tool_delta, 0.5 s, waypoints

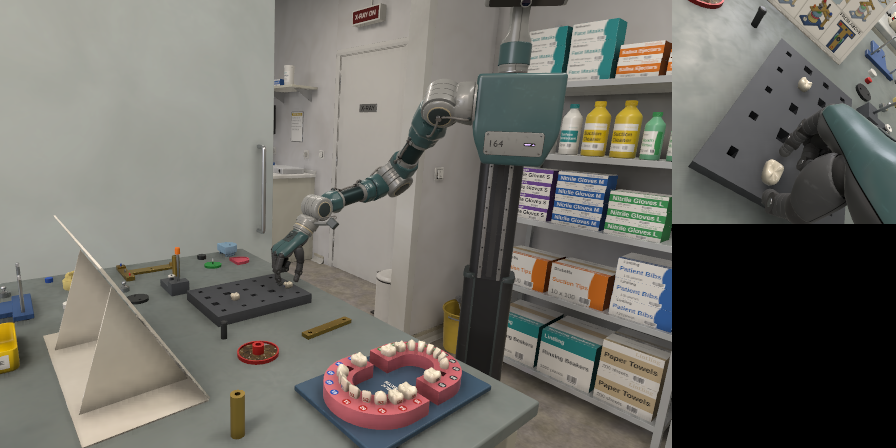R -118 410 1145, 0 100 0, -78 0 -63, 23, tips 15 20 124, 15 73 126, 6 43 74, -10 40 66, -22 39 60. Base. Camera 459, 1 21 98, 100 -4 0

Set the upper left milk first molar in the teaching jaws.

R500500508500500500495t501506500i500494500m500500500r500500500l500500500 B500500500
